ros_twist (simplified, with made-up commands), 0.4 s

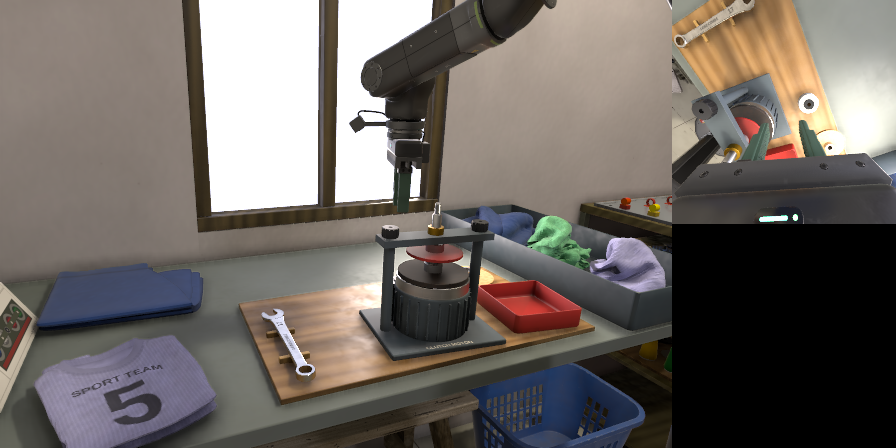R 670 112 225, 0 0 -100, 90 -44 0, 42. Base. Camera -19 618 423, 85 -45 -28, -47 -88 2

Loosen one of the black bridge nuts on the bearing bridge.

twist: {linear: {x: -0.148, y: 0.138, z: 0.056}, angular: {x: -0.01, y: -0.01, z: -0.71}}
gripper: {position: 0.042}
cmd_vel: {linear: {x: 0.000, y: 0.000}, angular: {z: 0.000}}
